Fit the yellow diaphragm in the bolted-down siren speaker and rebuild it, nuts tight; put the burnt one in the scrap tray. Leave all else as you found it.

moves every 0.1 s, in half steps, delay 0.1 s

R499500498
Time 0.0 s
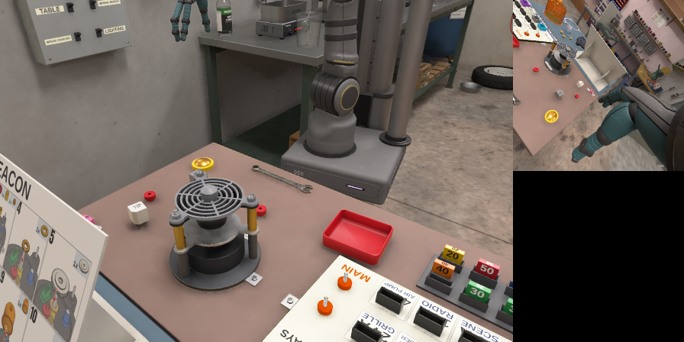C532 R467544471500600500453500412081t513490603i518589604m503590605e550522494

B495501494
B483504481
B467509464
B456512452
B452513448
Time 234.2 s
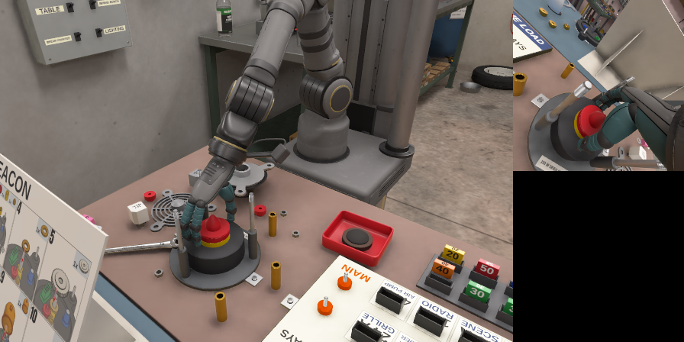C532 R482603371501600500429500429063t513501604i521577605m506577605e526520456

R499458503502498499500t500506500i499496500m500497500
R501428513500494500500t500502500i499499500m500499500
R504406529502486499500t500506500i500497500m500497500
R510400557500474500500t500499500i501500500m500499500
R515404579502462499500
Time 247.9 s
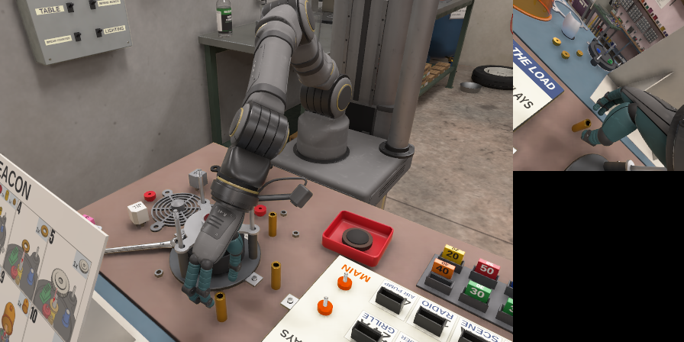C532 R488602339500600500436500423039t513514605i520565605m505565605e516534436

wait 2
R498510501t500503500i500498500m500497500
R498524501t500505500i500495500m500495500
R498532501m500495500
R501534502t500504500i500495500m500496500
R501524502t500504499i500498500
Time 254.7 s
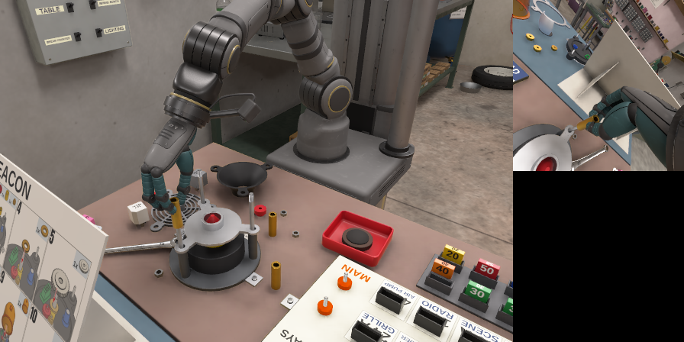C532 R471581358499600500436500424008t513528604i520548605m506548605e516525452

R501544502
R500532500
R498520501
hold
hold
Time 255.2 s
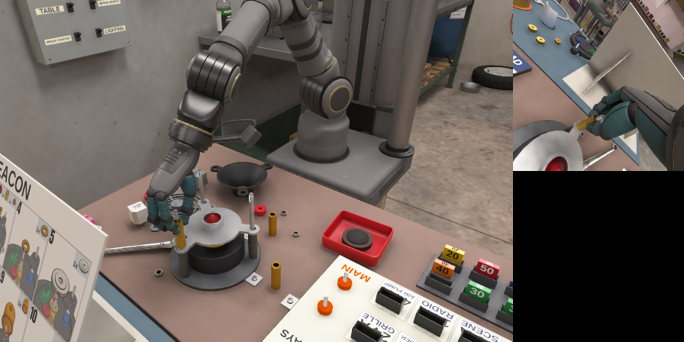C532 R471590358499600500436500424008t513528604i520548605m506548605e516526451

hold
Rt500507498i499496499m499497499
Rt500502500i500499500m500499500
Rt500499500i500501500m500501500
Rt500499500i500501500
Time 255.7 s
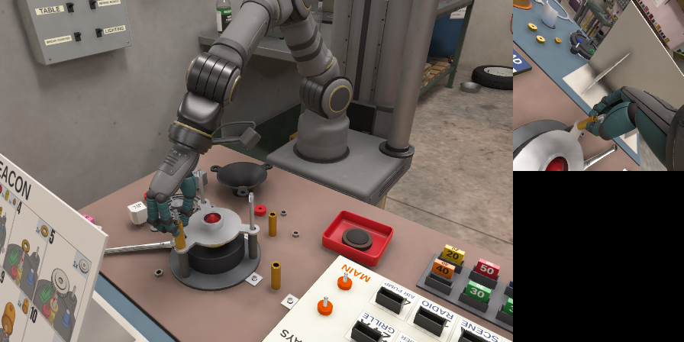C532 R471590358499600500436500424008t513528604i520548606m505548605e516526451

Rt500498500i500502500m500502500
Rt500498500i500503500m500503500
Rt500494500i500508500m500508500
Rt500493500i500509500m500509500
Rt500496500i500507500
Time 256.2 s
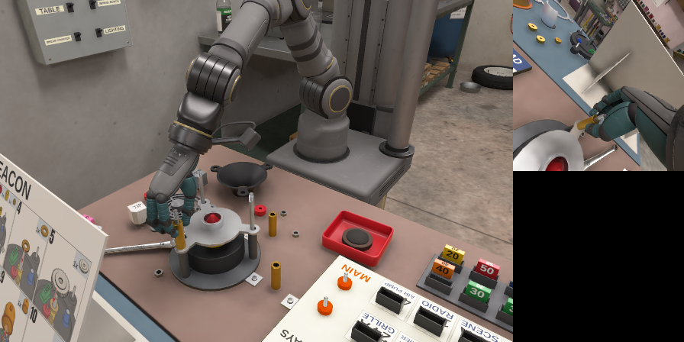C532 R471590358499600500436500424015t513524604i520552606m506552605e516526451

hold
hold
hold
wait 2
R500482500
R501462502
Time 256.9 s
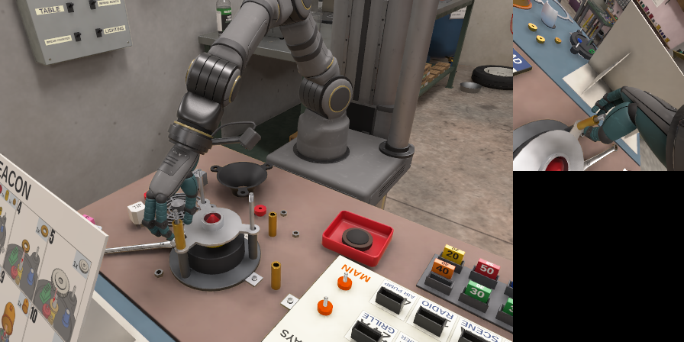C532 R471590358499600500436500424026t513520604i520559606m506559605e516526451

R506442499
R517434499
R544454496
R573484492
R597520487
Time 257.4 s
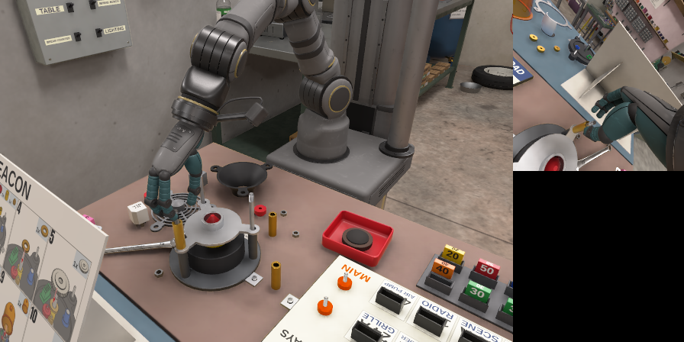C532 R475581358499600500436500424026t513520604i520559606m506559605e518524452

R610544486
R616560486
R616568486499500498500
R610572486e520500485
R597570487
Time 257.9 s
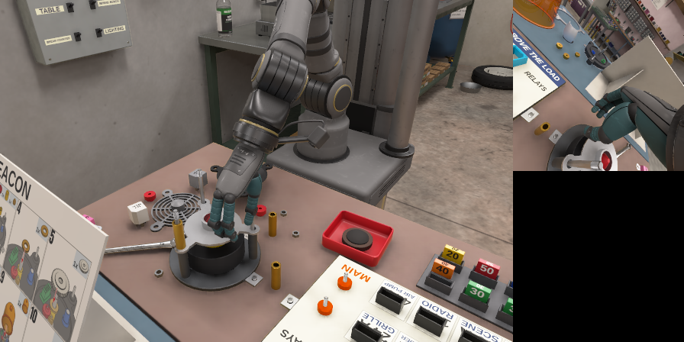C532 R497590355499600500435500424026t513520604i520559606m506559605e526522451

R568562492
R541552495
R519536498
hold
hold
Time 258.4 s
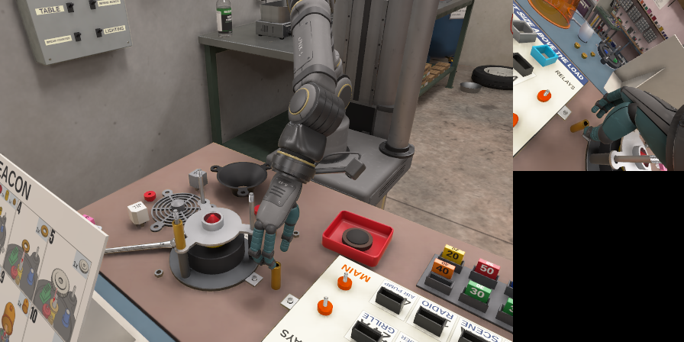C532 R508601354500600500435500424026t513520604i520559606m506559605e527523448

hold
hold
R498500501
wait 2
R498508501500498500500
R499516503
R499524503
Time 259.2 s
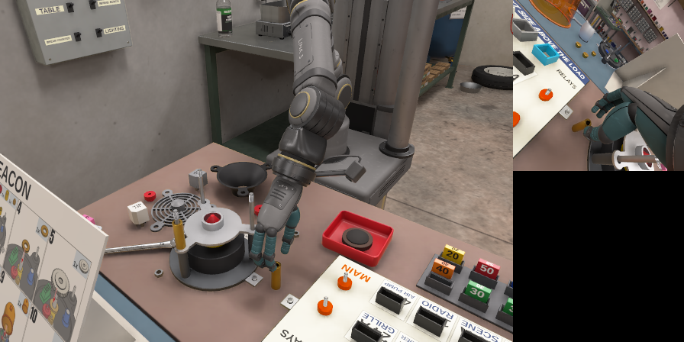C532 R508602354500600500436500423026t513520604i520559606m506559605e527523447

R499524503
R498524501
R498522501
R498516501
hold
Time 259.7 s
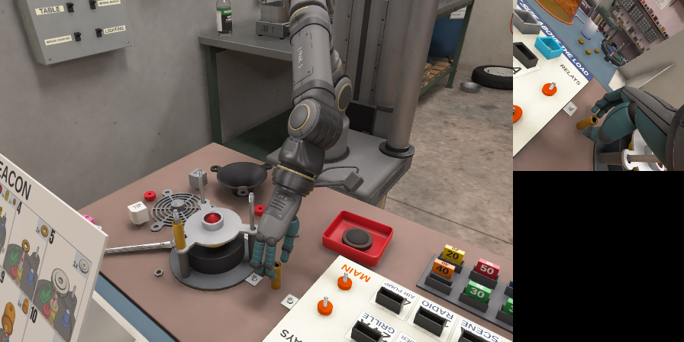C532 R508607354500600500436500423026t513520604i520559606m506559605e527524446

hold
hold
hold
Rt500505500i500493500m500495500
hold
Rt500505500i500493499m500495500
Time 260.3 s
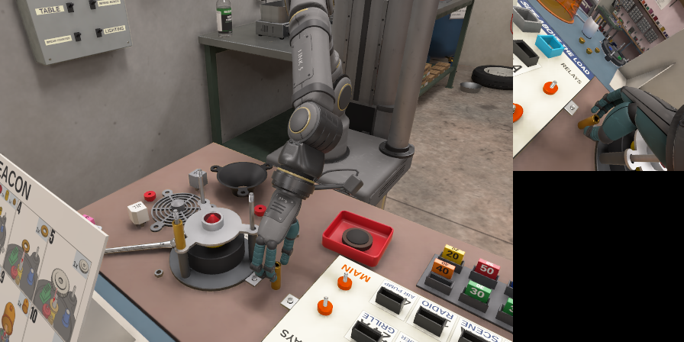C532 R508608354500600500436500423022t513522604i520556606m506557605e526524445

Rt500504500i500493499m500495500
Rt499504500i500494500m500495500
Rt499504500m500495500
Rt500504500i500495500m500495500
Rt500499500i500495500m500499500
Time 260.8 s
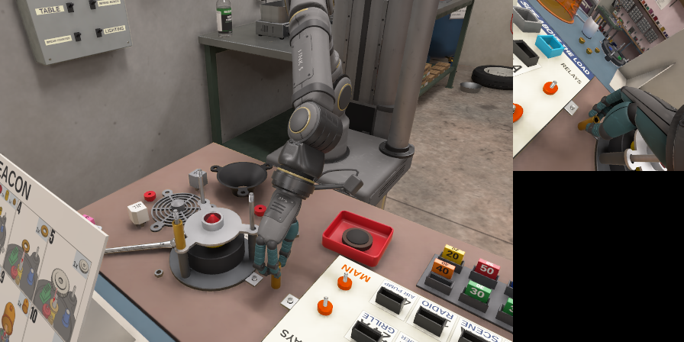C532 R508608354500600500436500423010t513527605i520548606m506550606e526524445

Rt501504499i499497499m500498499
Rt501509497i498497498m499497498
Rt501512497m499496498
Rt501509497m500497498
Rt500507498
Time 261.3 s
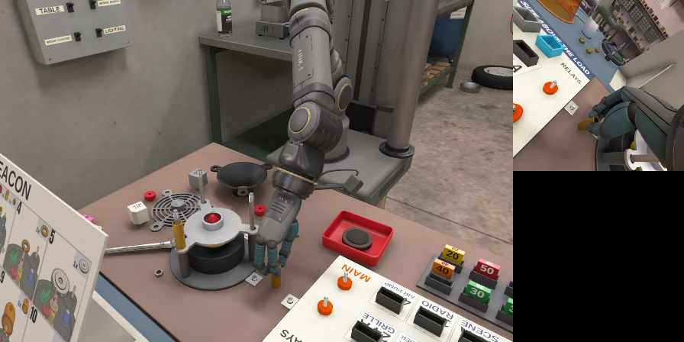C532 R508608354500600500436500423007t513528604i520547605m505549605e526524445

Ri499495498
hold
hold
R498480501
R498458501
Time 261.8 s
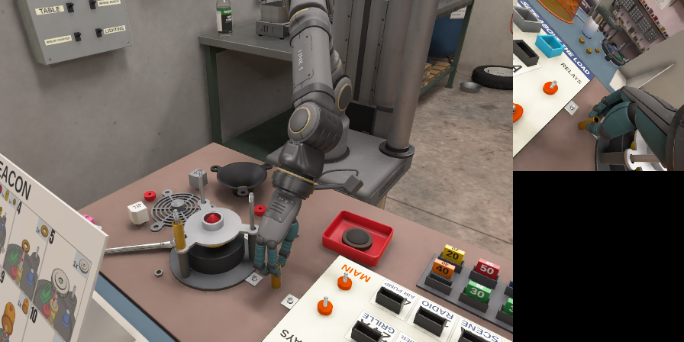C532 R508608354500600500436500423008t513528604i520547605m506550605e526524445

R496428502
R495404504
R492382512
R486366522t500509498m499496499
R478364538t500510497m499495498
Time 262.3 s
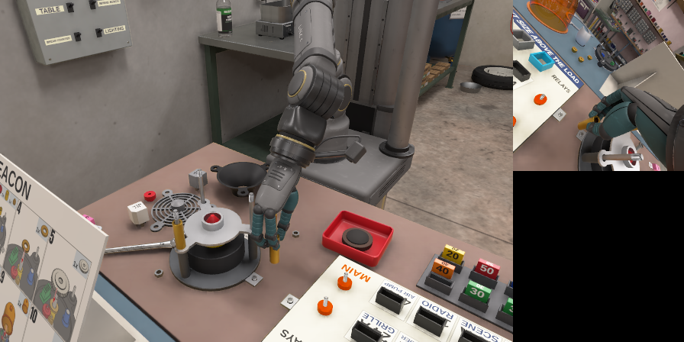C532 R507592355500600500436500423008t513528604i520547605m506550605e529521450

R468370551
R462386563t501510497
R459406564
R466444552
R477480537
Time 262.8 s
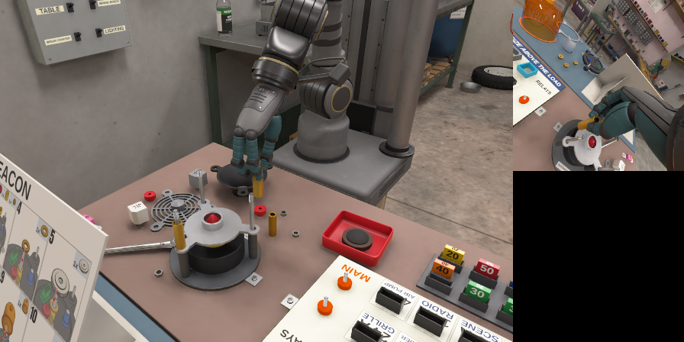C532 R501569365500600500436500423007t512529604i520547605m505549605e537517461

R485500520
R493506510
R495504504
hold
hold
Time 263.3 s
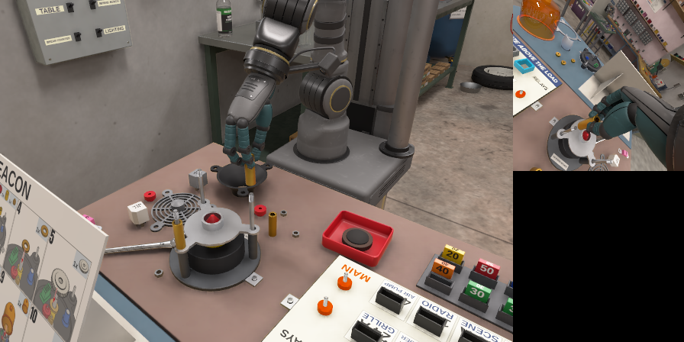C532 R499568368500600500436500423007t512529604i520547605m505549605e540517464

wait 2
R500508500503500501500
R502516499
R501522497503500503500
R501524497
R501524497
R500524500
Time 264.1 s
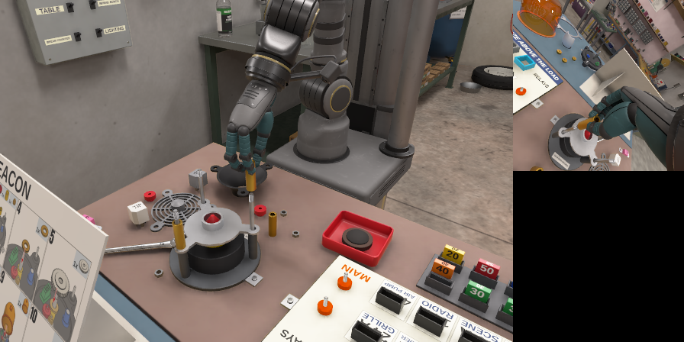C532 R499571368499600502436500423007t512529604i520547605m505549605e539517463

hold
hold
hold
hold
hold
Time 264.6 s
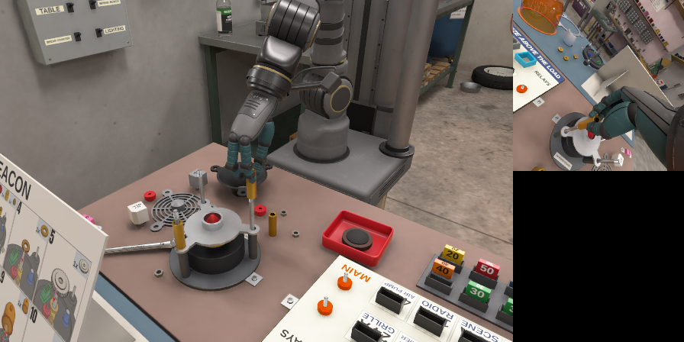C532 R499574368498600502436500423007t512529604i520547605m505549605e539517463

R498518501
R498538501
R500554500
R500560500
R498560501
R498556501t500510497
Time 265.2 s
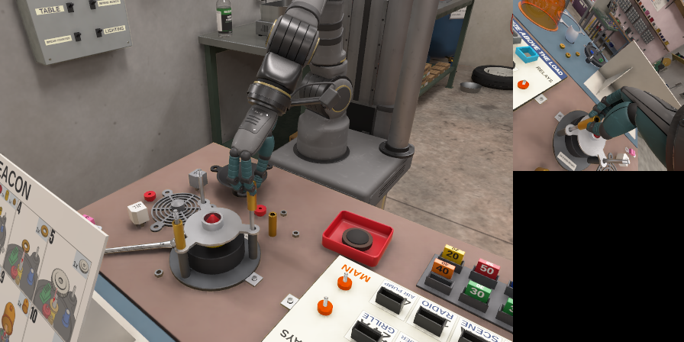C532 R499581368498600502436500423007t512529604i520547605m505549605e538517462

R498544501
R500534500
hold
hold
hold
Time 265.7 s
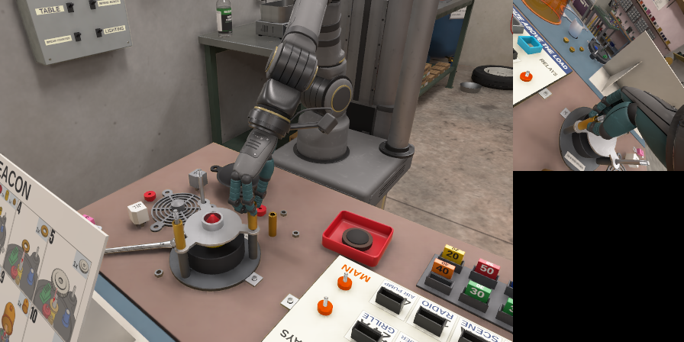C532 R499590368498600502436500423007t512529604i520547605m505549605e535517461

hold
hold
Rt500505498i500498499m500497499
Rt500499500i500499500m500499500
Ri500501500m500501500
Rt500499500i500502500m500502500
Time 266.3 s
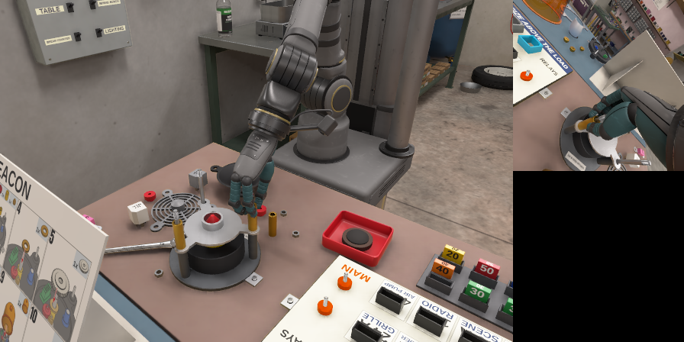C532 R499590368498600502436500423009t512527604i520547605m505550605e535517461

R498500501t500498500i500503500m500503500
Rt500497500i500503500m500503500
Rt500493500i500510500m500508500
Rt501494500m500506500
Ri500507500
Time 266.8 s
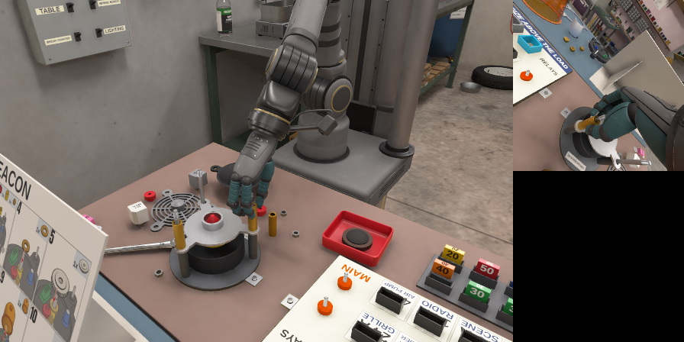C532 R499590368498600502436500423020t512523604i520554605m505556605e535517461

hold
Rm501501500
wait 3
R498482501
R498462501
R502442505
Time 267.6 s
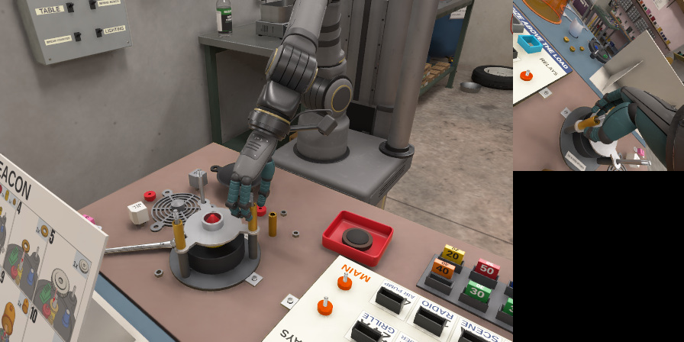C532 R499590368498600502436500423027t512520604i520559605m506559605e535517461

R507434516
R520452541499500498500
R533482564
R539528579498500496500
R539566579e577504545
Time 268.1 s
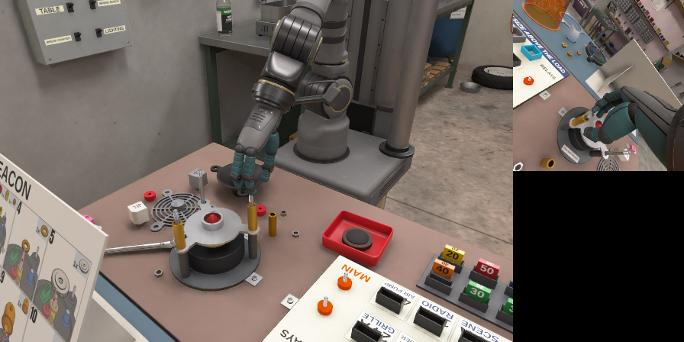C532 R502580373499600501436500423027t512520604i520559605m506559605e543516466

R529592561e548504525
R517602543499502498500
R508590523
R505570511
R502544504
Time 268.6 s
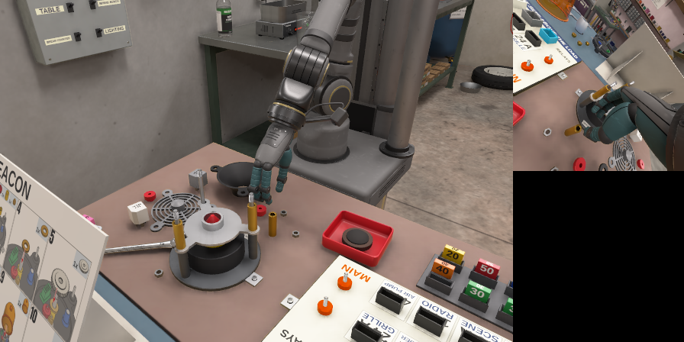C532 R507596384500600500436500423027t512520604i520559605m506559605e552517471

R501524502
R498510501
hold
hold
hold
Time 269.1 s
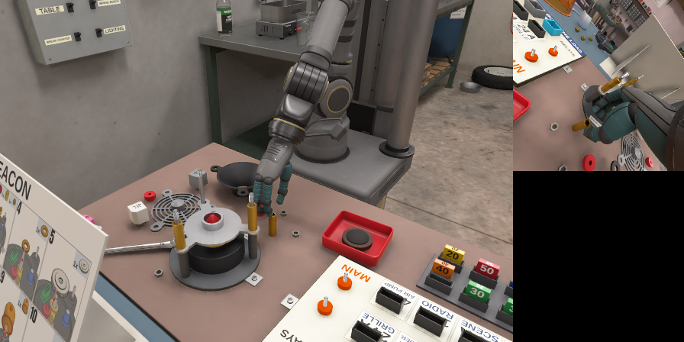C532 R508602385500600500436500423027t512520604i520559605m506559605e550517469

hold
R497508499
R497516499
R498524501
R500524500
R498524501
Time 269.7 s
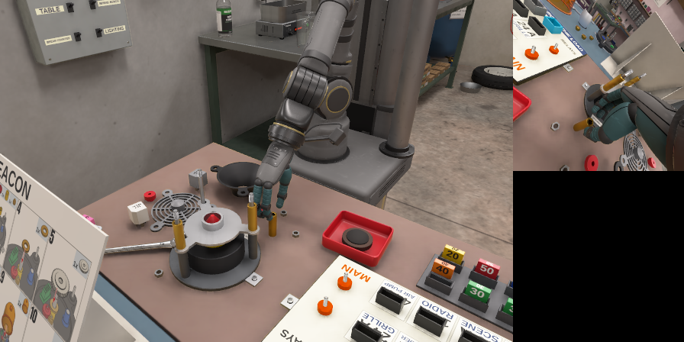C532 R508604385500600500436500423027t512520604i520559605m506559605e549516468

R500522500
R500516500
hold
hold
hold
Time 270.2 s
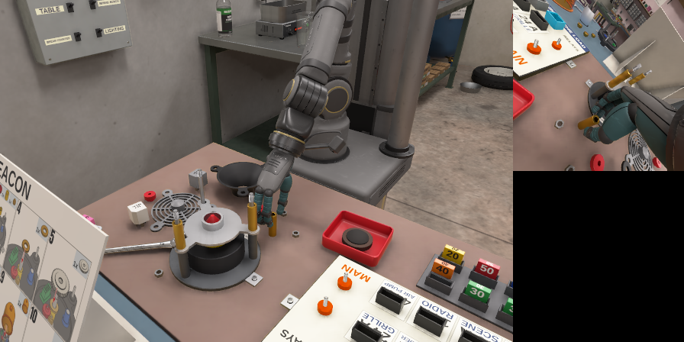C532 R508607385500600500436500423027t513520604i520559605m506559605e547516467

hold
R497500499t500503500i500497500m500497500
Rt500505500i500495500m500495500
Rm500495500
Rt500504500i500495500m500494500
R498500501t500504500i500495500m500494500
Ri500495500m500494500
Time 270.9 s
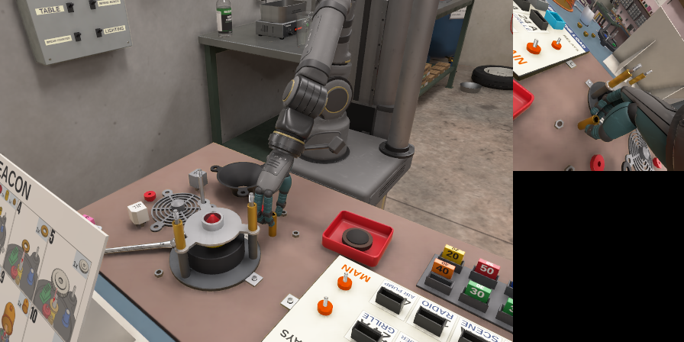C532 R508607385500600500436500423017t513524604i520554605m506554606e547516466

Rt500504500i500495500m500494500
Rt500504500i500495500m500494500
Rt500499500i500494500m500499499
Rt500504499i499498499m499498498
Rt501509497i499498498m499496497
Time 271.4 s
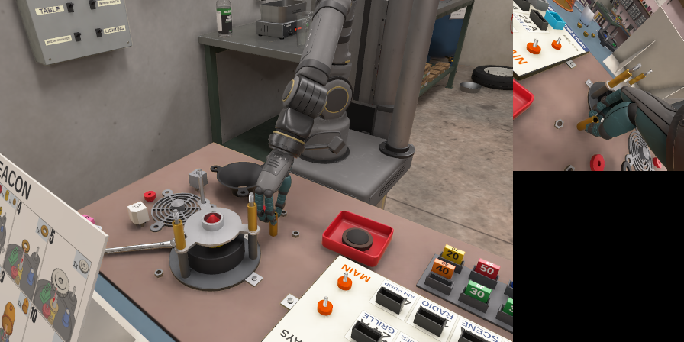C532 R508607385500600500436500423009t513526605i521548606m506548606e547516466

Rt501512496i499498498m499495498
Rt501509497i499498499m500496499
Rt500508498i499496499
Rt500507498m500495498
hold
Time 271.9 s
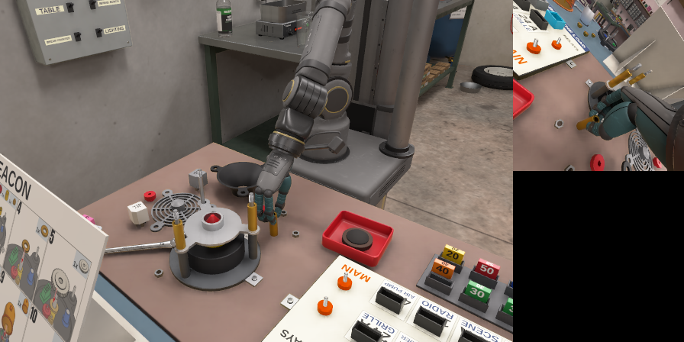C532 R508608385500600500436500423007t513528604i520548605m505548606e547516466

hold
R498482501
R497464499
R491436500
R483416501
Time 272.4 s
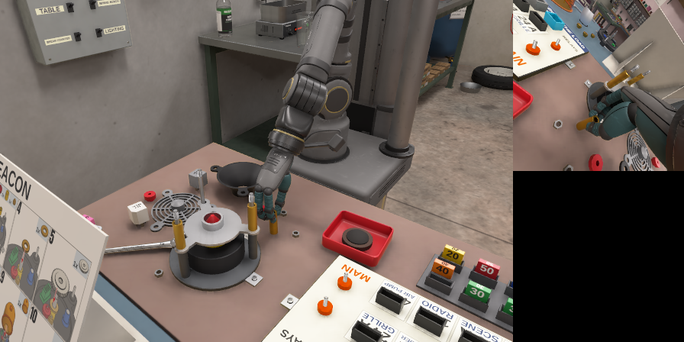C532 R508606385500600500436500423007t513528604i520548605m505548606e548516467

R464398503
R443390505t500509498
R422390506t500510497i499495498m500494497
R407396508
R398400508
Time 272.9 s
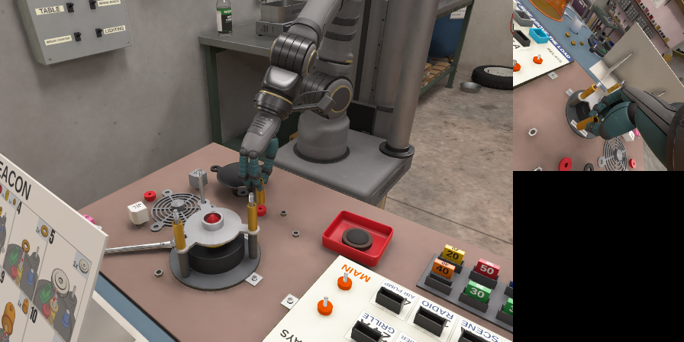C532 R500587385500600500436500424007t513528604i520548605m505548606e551517472

R398404508
R403414508
R412430508
R433460508
R458488503
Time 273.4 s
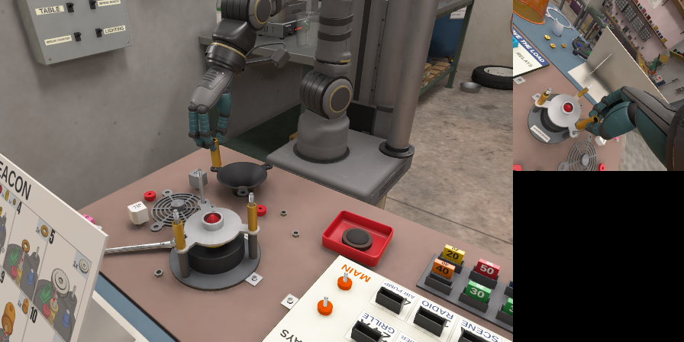C532 R482569386501600500436501423007t513528604i520548605m506547605e544516470

R478504501
R489506500
hold
hold
hold
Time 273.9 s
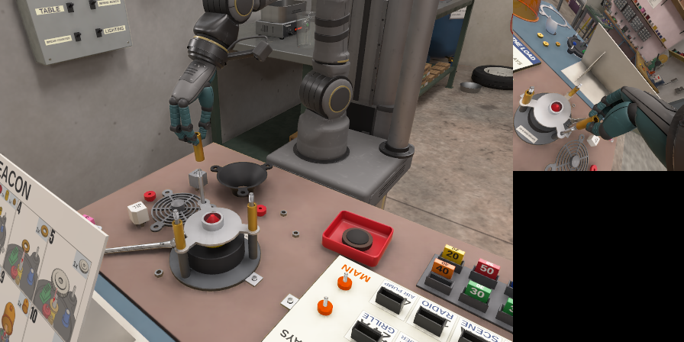C532 R476568387500600500436500423007t513528604i520548605m506547605e542516468

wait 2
R499508498502498504500
R499516498502498505500
R499524498503498507500t499511497m499495498
R499526498502500505500
R499524498t499509497i499496499
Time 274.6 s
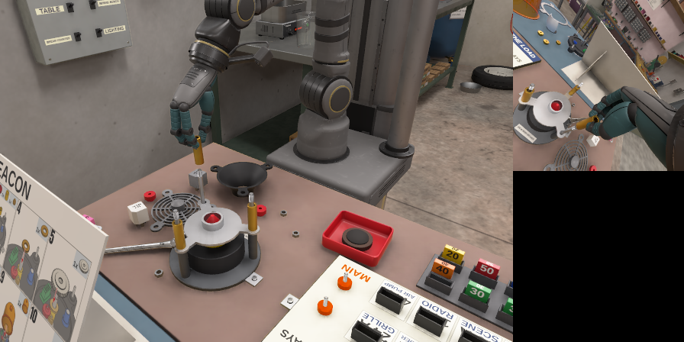C532 R476570387498600501436500423007t513528604i520548605m506547605e542516468

R499522498t499507498i499497499m500496498
R500516500
hold
R498504501t500507498
hold
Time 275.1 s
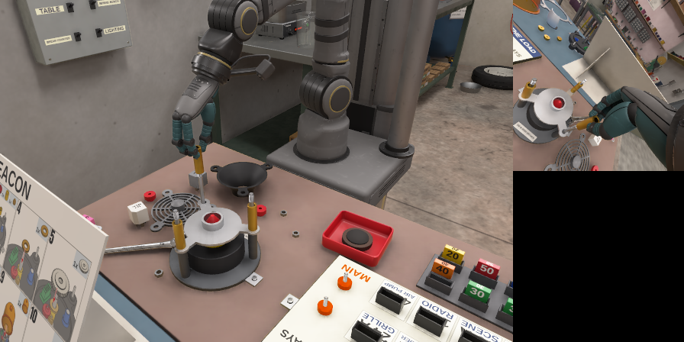C532 R476574387496600502436499423007t512528604i520548605m505548606e541516468

hold
hold
R500518500
R500536500
R500554500
R497560499
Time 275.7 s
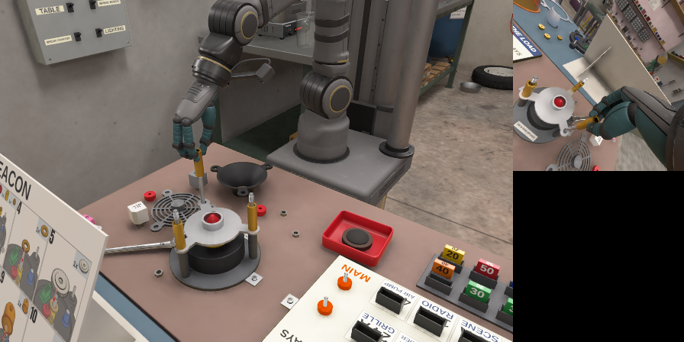C532 R476576387496600502436499423008t512528604i520548605m505548606e541516468

R497560499
R498556501
R500544500
R498532501
R500520500
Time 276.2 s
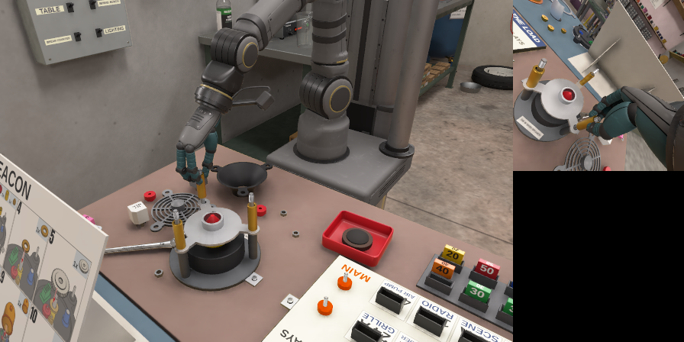C532 R476587387496600502436499423008t512528604i520548605m505548606e539516466

hold
hold
hold
Rt501506498i500498499m500497499
Rt500502500i500499500m500499500
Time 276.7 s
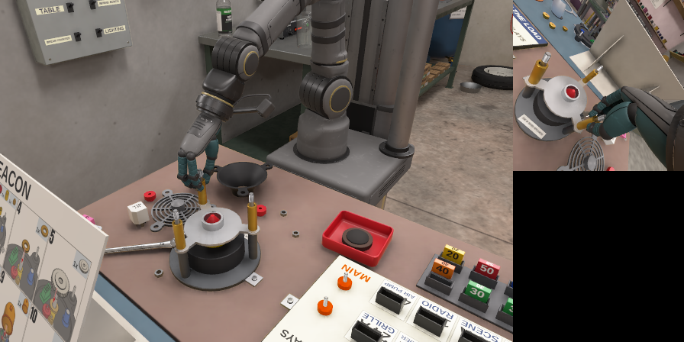C532 R476590387496600502436499423008t512528604i520548605m505548606e538517466

Rt500499500i500501500m500501500
Rt500499500i500501500m500501500
Rt500498500i500502500m500502500
Rt500498500i500503500m500503500
Rt500494500i500507500m500508500
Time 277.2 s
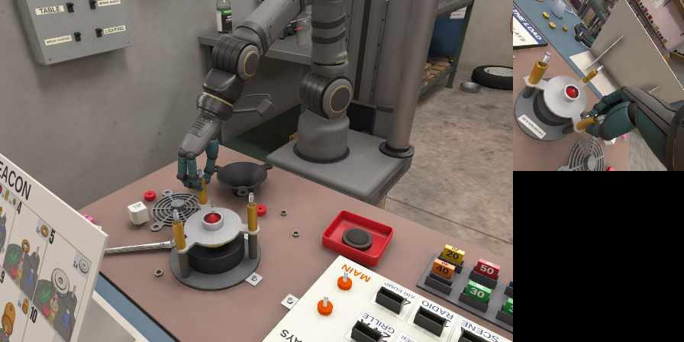C532 R476590387496600502436499423012t512525605i520550605m505550606e538517466

Rt500493500i500509500m500509500
Rt501496500
hold
Rm500501499
hold
hold
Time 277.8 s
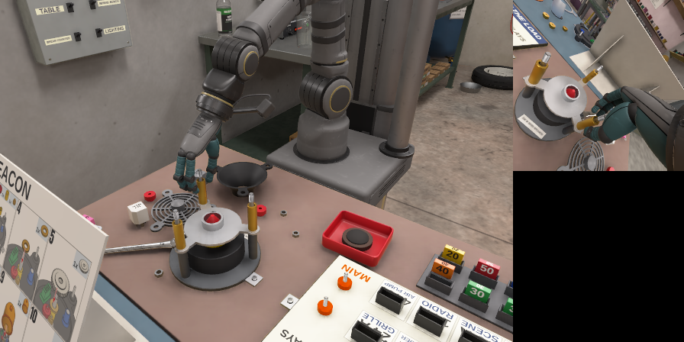C532 R476590387496600502436499423026t513520605i520559605m505559605e538517466

hold
R498480501t500503500i500497500m500498500
R496460502t500504499i500498500m500499500
R495440509505504496500t500508498i499496499m500497499
R490434517510508489500t500501500i500499500m500500501
R487446530517514479500t500503500i500498500m500499500
R483466540522520471500t501505499i500497499m500498499
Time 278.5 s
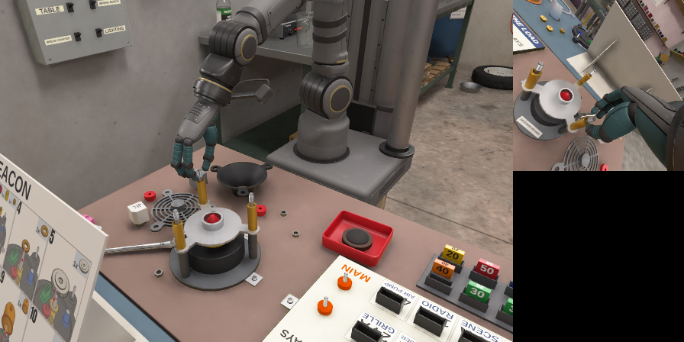C532 R476583388498600504435502424018t513525604i520556605m505557605e539516467

R480490548526524464500t500499500i500499500m500499500
R479508551528526464500m500499500
R480524555528526464500
R486538557528524464500
R499560562526522464500
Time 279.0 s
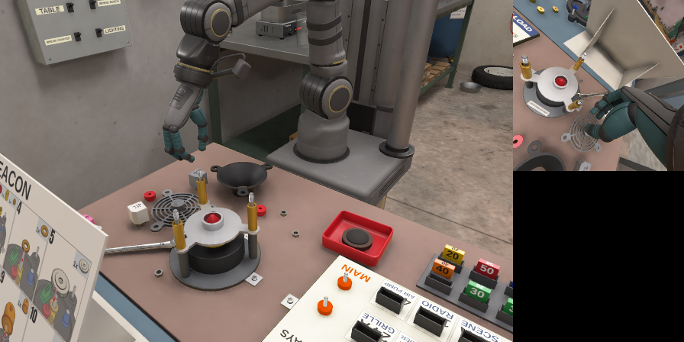C532 R473580397521596518428528437018t513525604i520555605m505556605e533517464

R513580564523520468500
R528596562518516477500
R537600554512512484500
R536588541
R530566528505504496500
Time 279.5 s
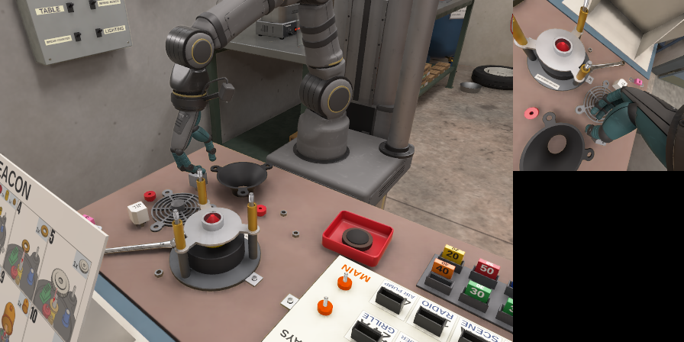C532 R476595409542586528428550452019t513524604i520555605m505556605e529518462

R521542517
hold
hold
hold
hold
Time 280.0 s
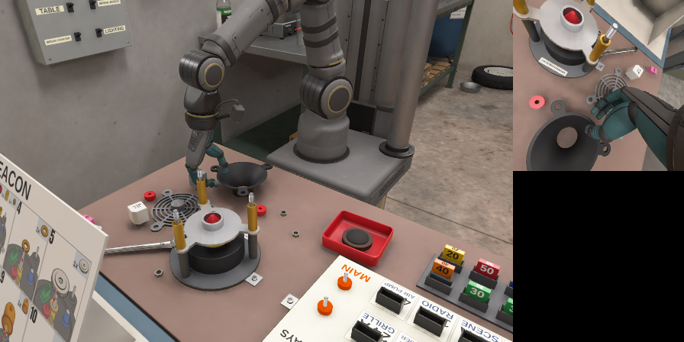C532 R481604413544585529428553454019t513524604i520555605m505556605e530518463

R498500501
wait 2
R504508505499498498500t500501500i500499500
R510516509499496498500t501505499i500497499m500498499
R513520510t500501500i500499500m500499500
R513522510t500504500i500498500m500498500
R510522509t500507498i499497499m500497499
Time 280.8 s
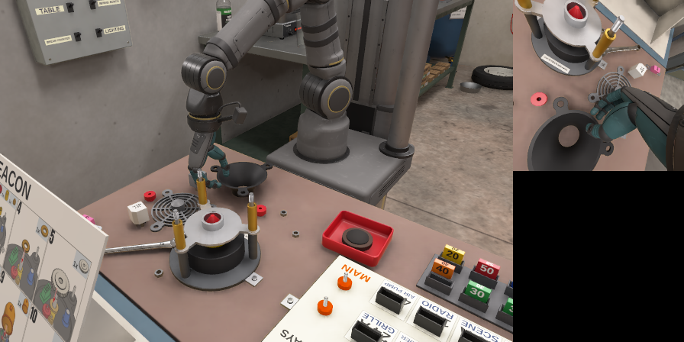C532 R482606414544585529429553453015t513526604i520553605m505555604e530518463

R510522509t500498501i500501501m500500501
R510522509
R510522509i501503501m500502501
Ri500501500
hold
